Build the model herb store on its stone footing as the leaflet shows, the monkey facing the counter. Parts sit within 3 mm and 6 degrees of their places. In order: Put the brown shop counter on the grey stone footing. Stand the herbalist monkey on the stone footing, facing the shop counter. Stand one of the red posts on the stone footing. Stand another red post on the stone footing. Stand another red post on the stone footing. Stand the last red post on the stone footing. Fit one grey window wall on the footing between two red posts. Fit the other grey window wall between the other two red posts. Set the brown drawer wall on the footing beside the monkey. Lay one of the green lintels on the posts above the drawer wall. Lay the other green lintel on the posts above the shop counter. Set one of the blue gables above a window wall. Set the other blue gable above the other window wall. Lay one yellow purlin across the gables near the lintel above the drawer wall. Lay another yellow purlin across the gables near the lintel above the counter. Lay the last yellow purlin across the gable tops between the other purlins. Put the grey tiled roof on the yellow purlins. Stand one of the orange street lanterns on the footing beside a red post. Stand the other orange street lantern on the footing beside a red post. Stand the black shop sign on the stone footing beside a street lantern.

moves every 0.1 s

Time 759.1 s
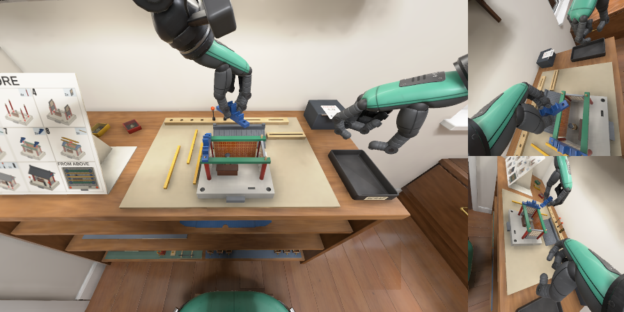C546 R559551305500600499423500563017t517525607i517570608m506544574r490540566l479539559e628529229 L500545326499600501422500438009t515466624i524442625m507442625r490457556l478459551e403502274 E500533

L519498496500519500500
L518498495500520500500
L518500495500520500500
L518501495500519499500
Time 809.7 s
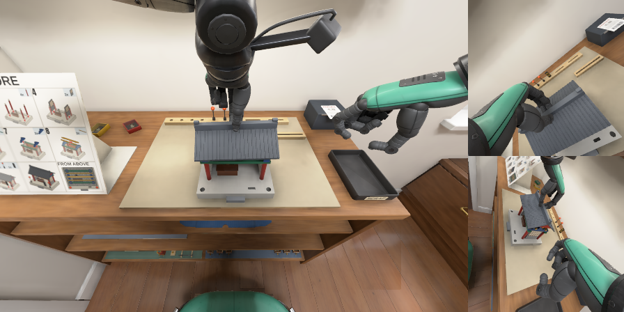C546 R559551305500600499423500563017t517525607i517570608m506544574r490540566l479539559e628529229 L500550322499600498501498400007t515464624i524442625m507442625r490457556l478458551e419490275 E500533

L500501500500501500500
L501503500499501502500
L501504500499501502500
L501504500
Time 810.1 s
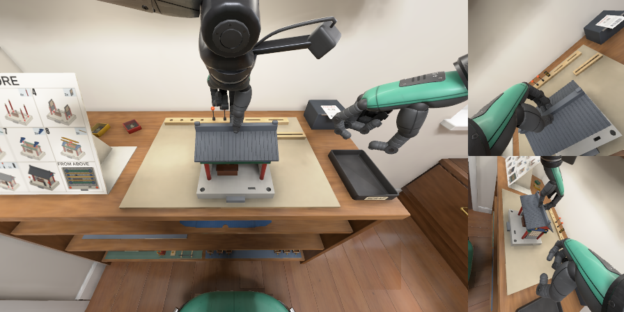C546 R559551305500600499423500563017t517525607i517570608m506544574r490540566l479539559e628529229 L501551322497600498500498400007t515464624i524442625m507442625r490457556l478458551e420490276 E500533

L500504500
L499504500
L499504500
L500504499
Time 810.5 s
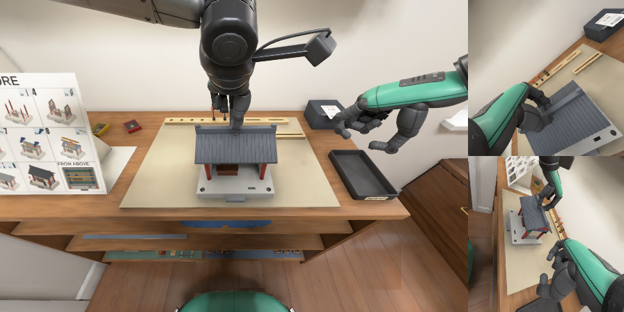C546 R559551305500600499423500563017t517525607i517570608m506544574r490540566l479539559e628529229 L500553322497600498500498400007t515464624i524442625m507442625r490457556l478458551e420491276 E500533

L500504499
L500504500
L500503500
hold
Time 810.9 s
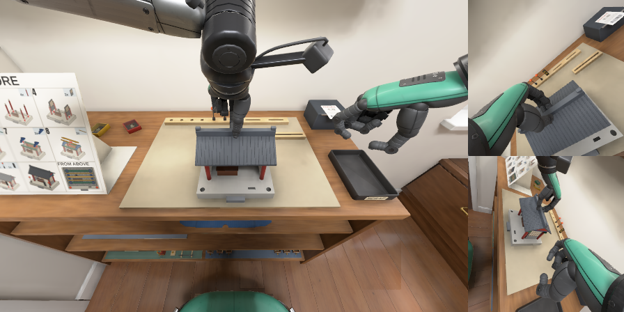C546 R559551305500600499423500563017t517525607i517570608m506544574r490540566l479539559e628529229 L501555322497600498500498400007t515464624i524442625m507442625r490457556l478458551e420491277 E500533

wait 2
L500500500t500492498i499504499m499504499
Lt500499500i500501500m500501500
Lt500501500i500499500m500499500
L500500499t500501500i500498500m500498500
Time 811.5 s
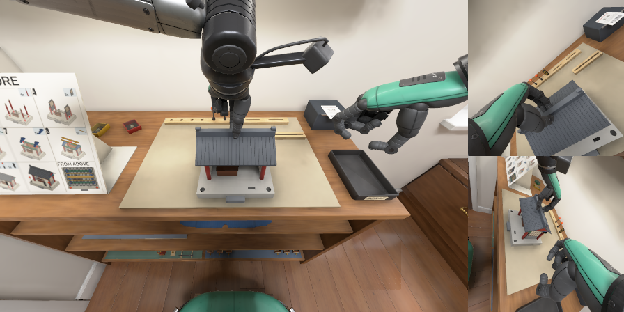C546 R559551305500600499423500563017t517525607i517570608m506544574r490540566l479539559e628529229 L501555322497600498500498400010t515465625i524441625m507441626r490457556l478458551e420491277 E500533

Lt500502500i500498500m500497500
Lt500502500i500497500m500497500
Lt500508500i500493500m500493500r500500503l500500502
Lr500501504l500501503
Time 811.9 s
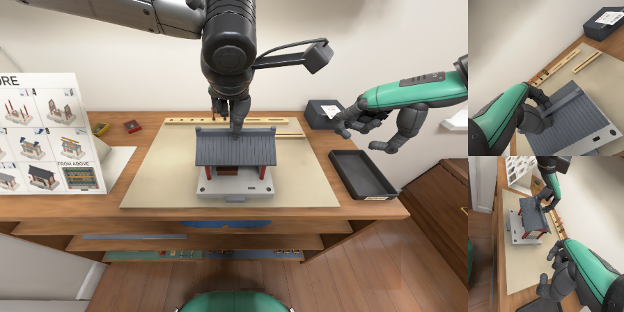C546 R559551305500600499423500563017t517525607i517570608m506544574r490540566l479539559e628529229 L501555322497600498500498400021t515471625i524435625m507435626r490458558l478458552e420491277 E500533

Li500496500r500502507l501503504
Ll501502505
Lr500500503l500500503
Lr500500502l500500503
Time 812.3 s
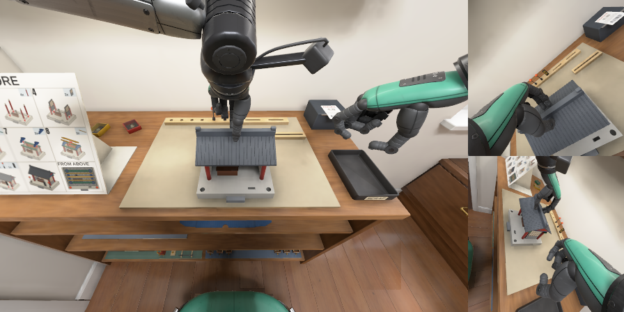C546 R559551305500600499423500563017t517525607i517570608m506544574r490540566l479539559e628529229 L501555322497600498500498400027t515474625i524433625m507432626r490459564l478460557e420491277 E500533

Lr500500502
hold
Lr500500501l500500501
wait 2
L500490500
L499481502i500499500
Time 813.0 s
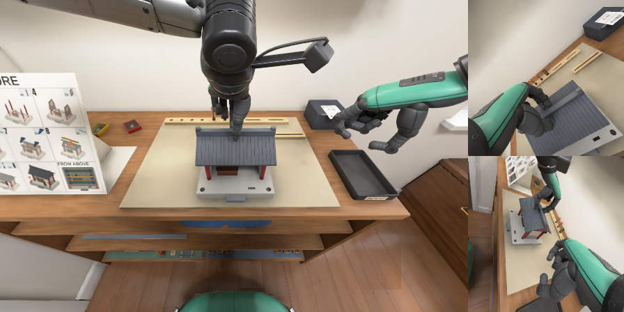C546 R559551305500600499423500563017t517525607i517570608m506544574r490540566l479539559e628529229 L501554322497600498500498400027t515474625i524433625m507432626r490459565l478461559e420491276 E500533

L496477512500498500500e501493495
L491480525500495500500
L487490539501493500500
L484503547501492500500
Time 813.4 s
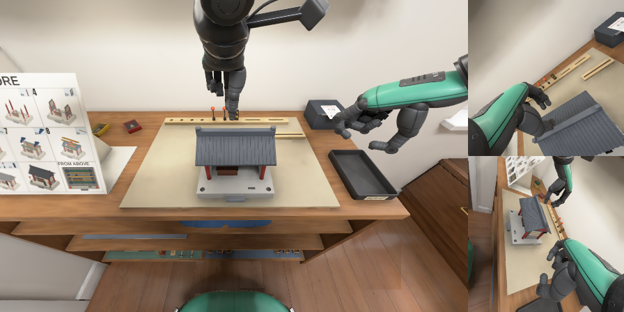C546 R559551305500600499423500563017t517525607i517570608m506544574r490540566l479539559e628529229 L497546331497600498506498400027t515474625i524432625m507432626r490459565l478461559e420490276 E500533

L483511550501492499500e506512511
L482513550501492499500e508512511
L483515549501492499500e511514513
L483518549501492500500e513517514
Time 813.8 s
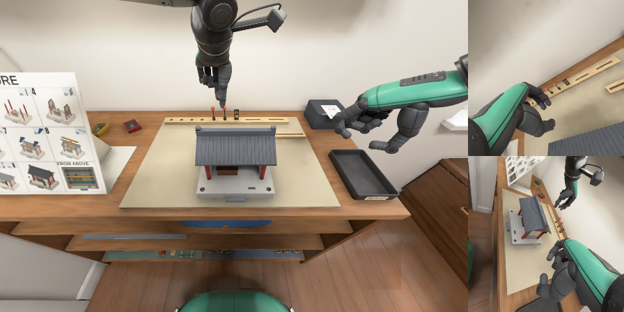C546 R559550305500600499423500563017t517525607i517570608m506544574r490540566l479539559e628529229 L490551352498600498518498402027t515474625i524432625m507432626r490459565l478461559e424496281 E500533

L484520548501492500500e515517513
L484522548501493499500
L484521547502493499500
L484524544502493500500
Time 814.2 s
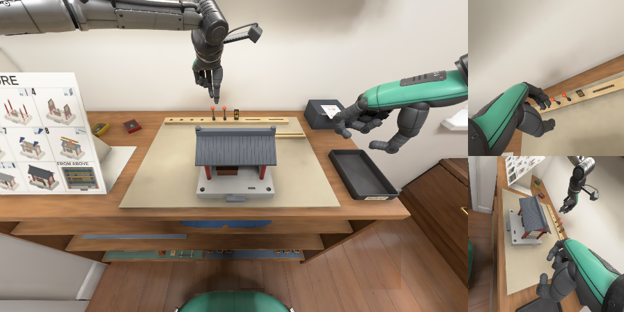C546 R559550305500600499423500563017t517525607i517570608m506544574r490540566l479539559e628529229 L483560373499600498528498404027t515474625i524432625m507432626r490459565l478461559e431504287 E500533

L487524538502494500500
L491524529501495500500
L495520517501497500500
L499516506
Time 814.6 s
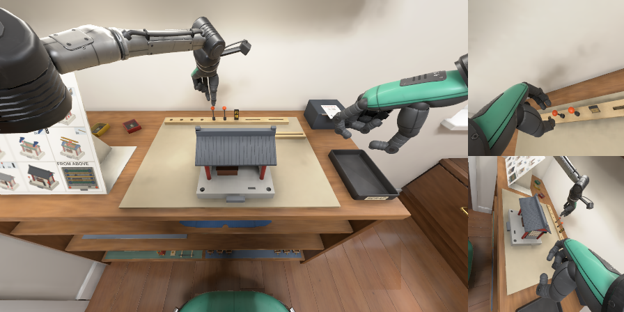C546 R559550305500600499423500563017t517525607i517570608m506544574r490540566l479539559e628529229 L479569385500600498535499406027t515474625i524432625m507432626r490459565l478461559e439514292 E500533

L500509500
hold
L500500500
hold
hold
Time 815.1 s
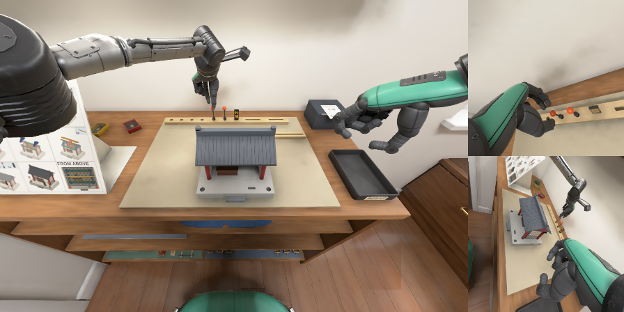C546 R559550305500600499423500563017t517525607i517570608m506544574r490540566l479539559e628529229 L479572385499600499535499406027t515474625i524432625m507432626r490459565l478461559e439515292 E500533

hold
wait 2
L500506500e501499499
L501513500501500499500
L501516500
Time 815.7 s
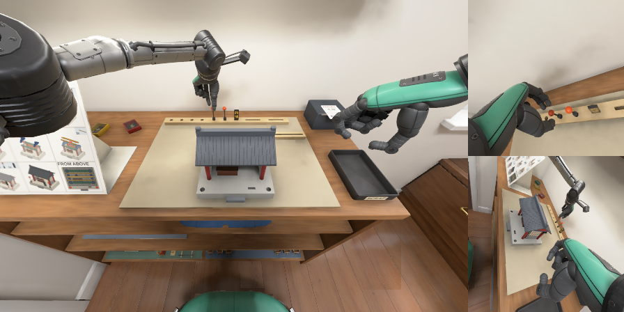C546 R559551305500600499423500563017t517525607i517570608m506544574r490540566l479539559e628529229 L479575386500600500535500406027t515474625i524432625m507432626r490459565l478461559e439516292 E500533

L499516500
L499514500
L500511500
L500506500
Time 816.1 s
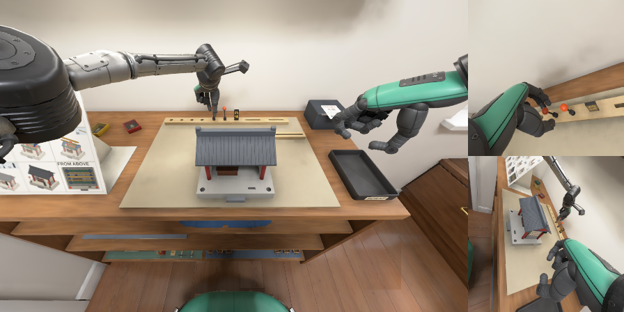C546 R559551305500600499423500563017t517525607i517570608m506544574r490540566l479539559e628529229 L479581386500600500535500406027t515474625i524432625m507432626r490459565l478461559e439518293 E500533

hold
hold
Lt500495500i500503500m500504500
Lt500493500i500505500m500506500
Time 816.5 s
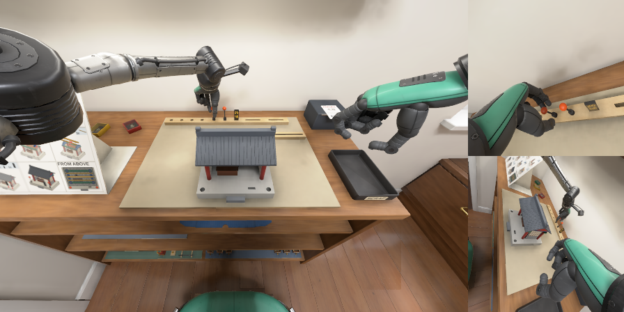C546 R559551305500600499423500563017t517525607i517570608m506544574r490540566l479539559e628529229 L479581386500600500535500406023t515472625i524433625m507434626r490459565l478461559e439519293 E500533

Li500505500m500506499
Lt500494499i500505500m500506499
Lt500494500i500505500m500506500
Lt500495500i500505500
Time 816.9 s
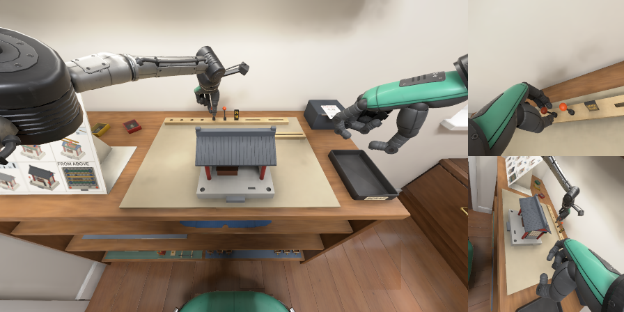C546 R559551305500600499423500563017t517525607i517570608m506544574r490540566l479539559e628529229 L479581386500600500535500406008t515464625i524440626m507442626r490459565l478461559e439519293 E500533

Lt500496500i500506500m500505500
Lt500495500i500506500m500506500
Lt500495500i500506500m500506500
Lt500498500i500503500m500501500
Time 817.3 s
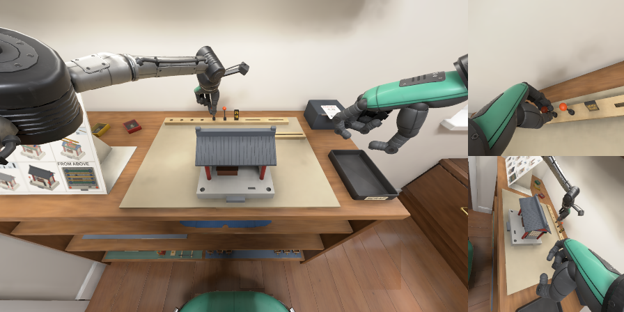C546 R559551305500600499423500563017t517525607i517570608m506544574r490540566l479539559e628529229 L479581386500600500535500406000t515459625i524446626m507449626r490459565l478461559e439519293 E500533

Lt501494498i499503499m499502499r500500499l501500499
Lr500500497l501500498
Li499503499m500503499l501500497
L500498500t500496499r500500497
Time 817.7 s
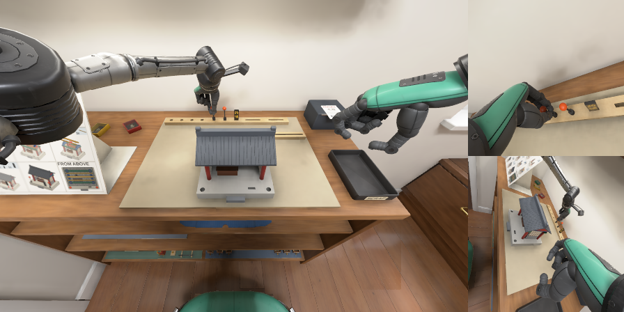C546 R559551305500600499423500563017t517525607i517570608m506544574r490540566l479539559e628529229 L479581386500600500535500406000t515457624i523447626m506450625r490459563l479461557e439519293 E500533

L500492500l500499498
L500486498
L496482489499497499500
L491482478498494498500
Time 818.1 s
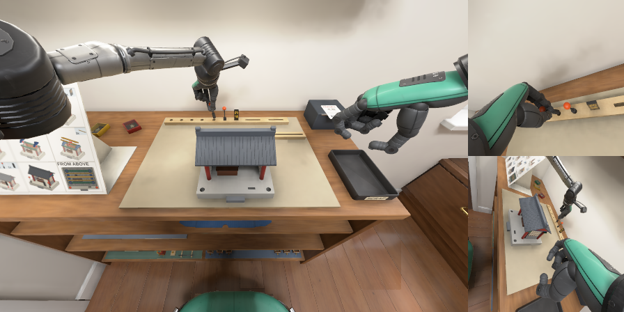C546 R559551305500600499423500563017t517525607i517570608m506544574r490540566l479539559e628529229 L478576383501600499538499407000t515456624i523448625m506450625r490459561l479460555e437516292 E500533

L485486464498492498500r500499499e468475488
Re500500500 L482490453497490497500e463474484
L482493447496488497500e462478481
L484495445496488497500e465483481
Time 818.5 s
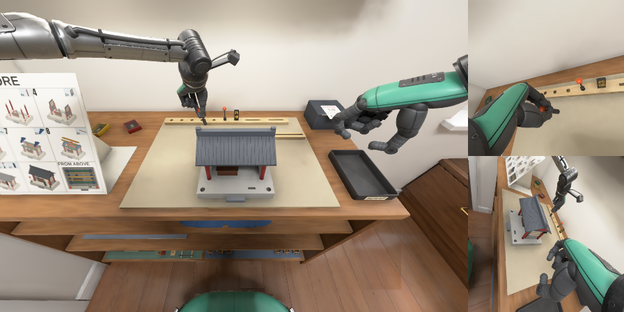C546 R559551305500600499423500563017t517525607i517570608m506544574r490540566l479539559e628529229 L471572363506600496551494414000t515456624i523449625m506450625r490458561l479460555e422506286 E500533

L487495445496489497500e468485480
L488496445496489497500e471488480
L489498444496488497500e472492480
L491498444497488496500e476493481
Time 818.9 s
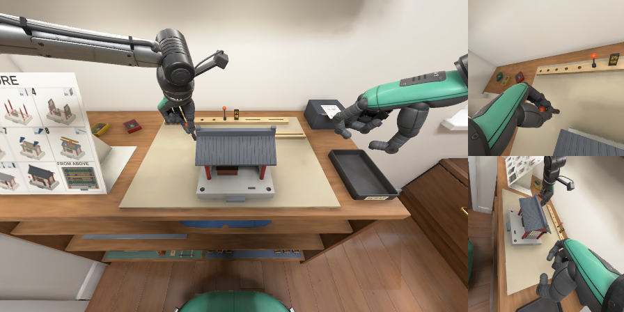C546 R559550305500600499423500563017t517525607i517570608m506544574r490540566l479539559e628529229 L467570340512599494564488424000t515456624i523449625m506450625r490458561l479460555e409501277 E500533

L494498444497488496500e477494481
L496498443497488496500e480495482
L498500443497488496500e484497484
L500500444497488496500e487497486
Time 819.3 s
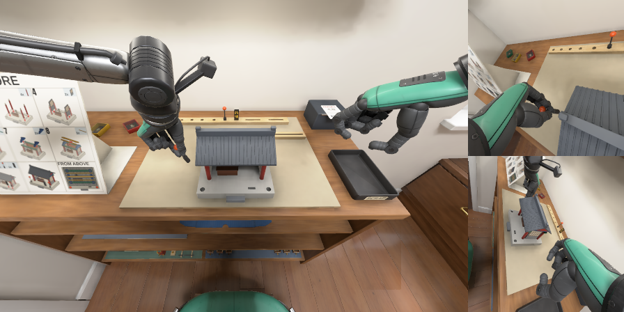C546 R559550305500600499423500563017t517525607i517570608m506544574r490540566l479539559e628529229 L466570316519598495575482437000t515456624i523449625m506450625r490458561l479460555e401499269 E500533

L503501446497488496500e491497489
L506501451497489496500e496496493
L511505468498492497500
L514507488499495499500
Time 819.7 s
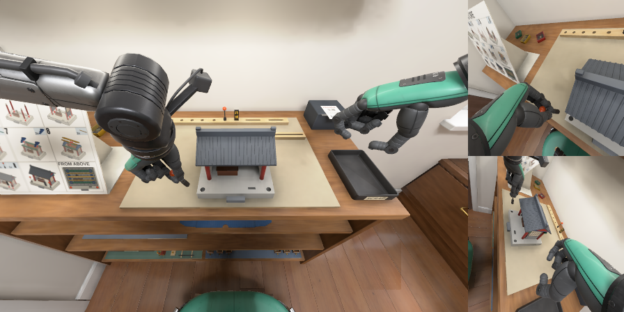C546 R559551305500600499423500563017t517525607i517570608m506544574r490540566l479539559e628529230 L469571300524597496582477448000t515456624i523449625m506450625r490458561l479460555e399497267 E500533

L513509502
L510507509
L505503507499500499500
hold
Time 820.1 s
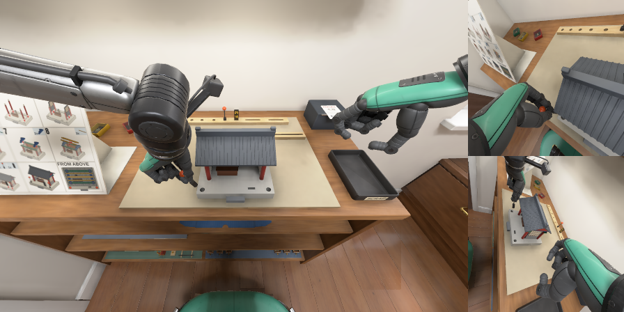C546 R559551305500600499423500563017t517525607i517570608m506544574r490540566l479539559e628529229 L473573302524597495583476449000t515456624i523449625m506450625r490458561l479460555e403497271 E500533

Li500501500
L500500499
hold
Lt500497499
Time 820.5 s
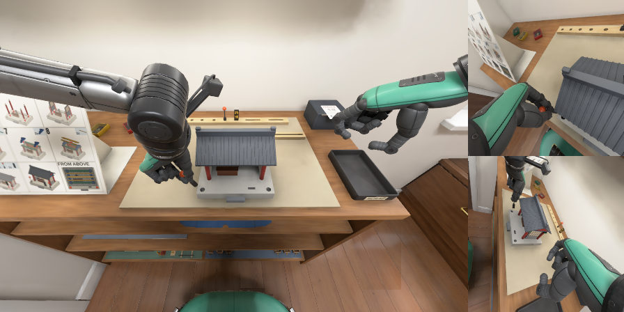C546 R559551305500600499423500563017t517525607i517570608m506544574r490540566l479539559e628529229 L473573302525597495583476449000t515456624i524448626m506450625r490458561l479460555e403498271 E500533

hold
hold
L501500499
L503500499
L505501498
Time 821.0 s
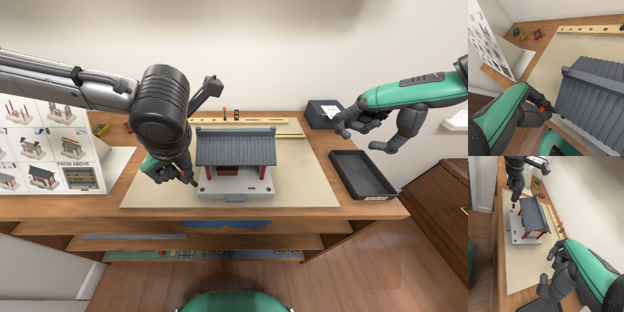C546 R559551305500600499423500563017t517525607i517570608m506544574r490540566l479539559e628529229 L473574302525597495583476449000t515456624i524448626m506450625r490458561l479460555e404497271 E500533

L506501498i500502499
L506502498
L505502499
L505502499
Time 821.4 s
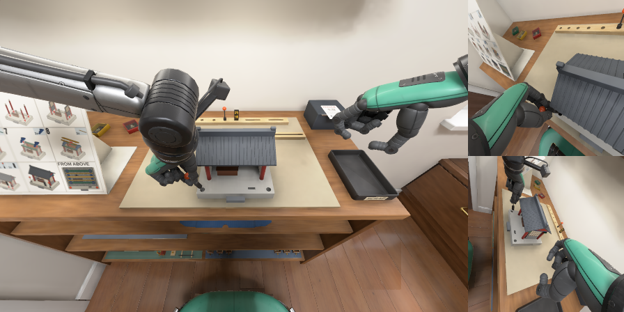C546 R559551305500600499423500563017t517525607i517570608m506544574r490540566l479539559e628529229 L476574301525597495583476449000t516456624i524449625m506450625r490458561l479460555e406497273 E500533

L505502499
L504502498
L502502499
L500503499
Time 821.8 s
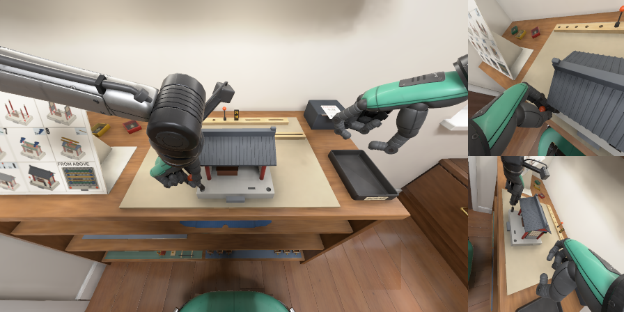C546 R559551305500600499423500563017t517525607i517570608m506544574r490540566l479539559e628529229 L477575300525597495583476449000t515456624i524448625m506450625r490458561l479460555e407497274 E500533

hold
L498501499
L498501499
L498501499
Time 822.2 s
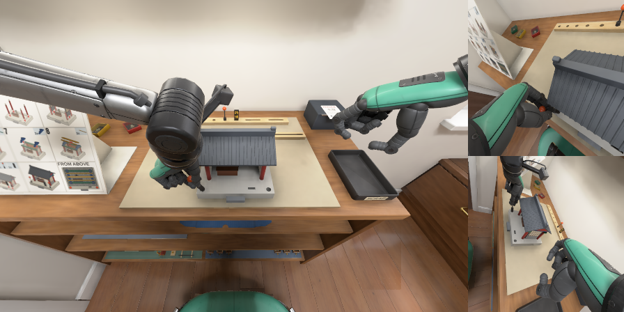C546 R559551305500600499423500563017t517525607i517570608m506544574r490540566l479539559e628529229 L477576300525597495583476449000t515456624i524448625m506450625r490458561l479460555e407498274 E500533

L498501499
L499501500
L502501501500500501500
L505501502501500502500
